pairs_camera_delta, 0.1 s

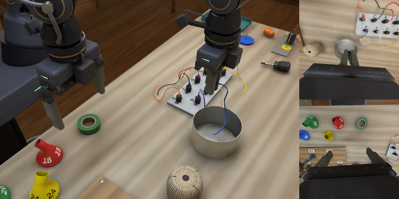R -139 9 564, 1 73 68, 54 -57 61, 110. L 144 -30 650, 1 73 68, 60 -55 58, 9. Camera 578, -1 -73 -68

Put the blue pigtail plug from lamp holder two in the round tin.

R: position x=+0 y=+0 z=+0 | L: position x=+2 y=+36 z=+28 rotation rx=-0.1 ry=+0.1 rz=-0.1 grip=-9
